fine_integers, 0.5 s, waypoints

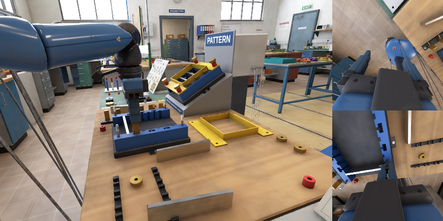R 271 -206 115, 0 0 -100, -57 -82 0, 9. L 337 299 175, 0 0 -100, 0 -100 0, 94. Base. Camera -64 -588 313, 74 58 -34, 60 -80 -4
27118,-20553,11481,29936,-9421,33,923,33668,29865,17531,31405,-9,27,9400,0,0,0

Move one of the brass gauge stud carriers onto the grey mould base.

27122,-20561,10172,29937,-9418,29,0,33662,29871,17532,31406,-9,31,9400,11,-16,-1
